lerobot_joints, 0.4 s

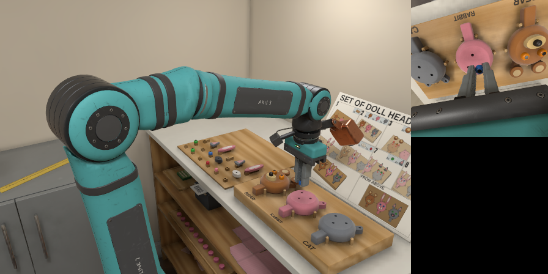R joints -19 -11 117 1 75 9, 505 151 126, -1 1 -100, -17 99 1, 15. Base. Camera -10 -617 666, 28 87 -41, 95 -32 -3
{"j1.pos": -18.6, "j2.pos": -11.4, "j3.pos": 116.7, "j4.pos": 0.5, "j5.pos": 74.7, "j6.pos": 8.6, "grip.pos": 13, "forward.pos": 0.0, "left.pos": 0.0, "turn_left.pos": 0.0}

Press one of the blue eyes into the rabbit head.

{"j1.pos": -15.2, "j2.pos": -10.7, "j3.pos": 117.2, "j4.pos": -0.1, "j5.pos": 73.5, "j6.pos": 5.4, "grip.pos": 8, "forward.pos": 0.2, "left.pos": 0.2, "turn_left.pos": 0.0}
